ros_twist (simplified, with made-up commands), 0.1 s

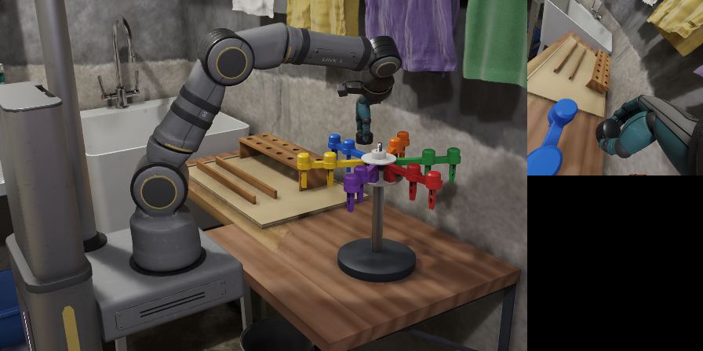R 530 -16 235, 0 0 -100, 49 87 0, 27, tips 13 20 104, 17 60 105, 4 60 105. Base. Camera -318 -1054 632, 46 82 -34, 86 -50 -3

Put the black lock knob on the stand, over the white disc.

twist: {linear: {x: -0.101, y: -0.176, z: 0.118}, angular: {x: -0.02, y: -0.06, z: 0.18}}
gripper: {position: 0.013}
thumb: {thumb_x: 0.000, thumb_y: 0.000, thumb_z: 0.000}
index: {index_x: 0.000, index_y: 0.000, index_z: 0.000}
middle: {middle_x: 0.000, middle_y: 0.000, middle_z: 0.000}
cmd_vel: {linear: {x: 0.000, y: 0.000}, angular: {z: 0.00}}
